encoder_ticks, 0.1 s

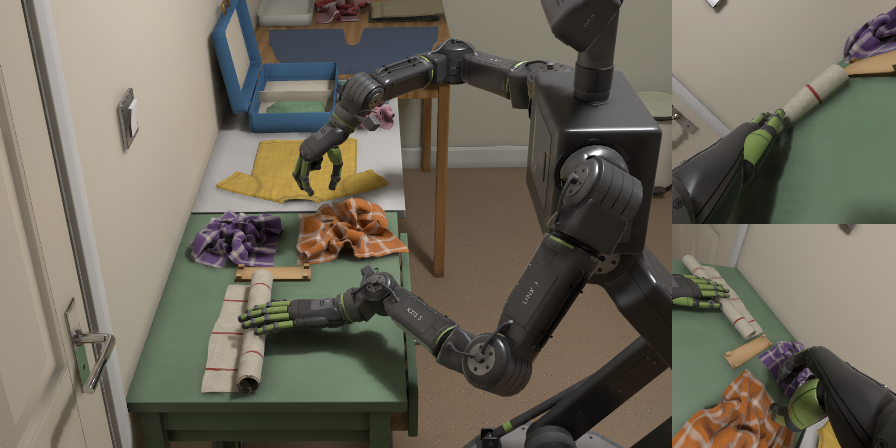R joints 80 60 -79 110 65 -61 34, 517 -225 934, 1 0 -100, 94 34 1, 35, tips 15 22 124, 24 71 125, 6 72 125, -10 40 66, -21 39 60. L joints 32 24 -61 93 -22 -58 73, 571 87 754, 47 1 -88, -88 0 -47, 30, tips 56 -104 74, 26 -143 97, 4 -153 102, -18 -145 97, -40 -123 85. Torso joints 384. Base. Camera 398 1498 1828, 4 -87 -50, -100 -3 -3
2954,2726,1145,3298,2788,1351,2438,35,15,22,124,24,71,125,6,72,125,-10,40,66,-21,39,60,2410,2320,1359,3101,1799,1384,2882,30,56,-104,74,26,-143,97,4,-153,102,-18,-145,97,-40,-123,85,384,0,0,2048

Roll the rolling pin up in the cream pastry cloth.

2953,2726,1145,3297,2789,1351,2437,34,15,21,124,24,72,126,7,72,125,-10,40,66,-21,39,59,2447,2291,1370,3018,1823,1431,2870,29,56,-104,74,26,-142,98,4,-153,102,-18,-144,98,-40,-122,86,384,0,0,2048
